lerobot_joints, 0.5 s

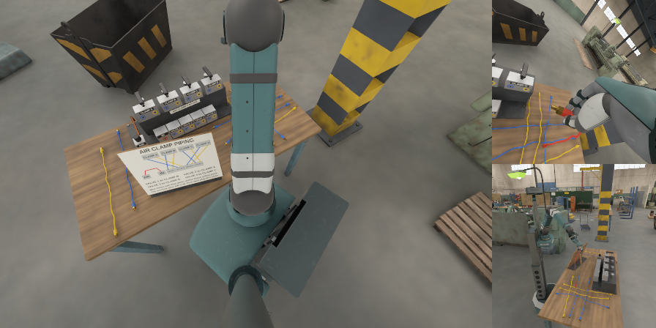R joints 51 28 93 17 4, 480 -488 1293, 8 -3 -100, 58 -81 7, 9, tips 15 32 124, 22 56 126, 5 57 125. Torso joints 880. Base. Head -51 63. Camera -21 123 1811, 28 -35 -89, -78 -62 0
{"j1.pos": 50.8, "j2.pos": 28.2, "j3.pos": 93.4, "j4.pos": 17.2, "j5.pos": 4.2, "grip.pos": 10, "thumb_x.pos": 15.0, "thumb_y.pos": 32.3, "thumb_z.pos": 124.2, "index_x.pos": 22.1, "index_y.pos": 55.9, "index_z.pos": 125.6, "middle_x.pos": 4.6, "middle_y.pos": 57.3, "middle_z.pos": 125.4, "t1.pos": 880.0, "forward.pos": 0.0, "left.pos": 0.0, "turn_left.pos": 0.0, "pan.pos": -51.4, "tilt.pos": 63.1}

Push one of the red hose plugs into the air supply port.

{"j1.pos": 50.8, "j2.pos": 28.1, "j3.pos": 93.5, "j4.pos": 17.2, "j5.pos": 4.1, "grip.pos": 0, "thumb_x.pos": 17.8, "thumb_y.pos": 55.3, "thumb_z.pos": 116.0, "index_x.pos": 19.9, "index_y.pos": 39.0, "index_z.pos": 118.3, "middle_x.pos": 4.0, "middle_y.pos": 50.7, "middle_z.pos": 121.5, "t1.pos": 880.0, "forward.pos": -0.2, "left.pos": 0.0, "turn_left.pos": 0.0, "pan.pos": -51.3, "tilt.pos": 63.1}
